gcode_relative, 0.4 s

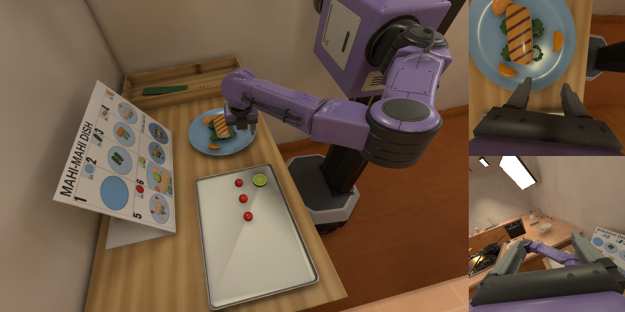R 371 78 554, 22 97 -7, 97 -23 -10, 94. L 464 174 92, -2 -26 -97, -100 5 1, 59. Camera 508 701 593, -1 -64 -77, -99 10 -7

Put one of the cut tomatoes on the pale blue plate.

T2 G91 G1 X6.6 Y38.1 Z-0.3 A-2.5 B0.1 C27.5 S59.3
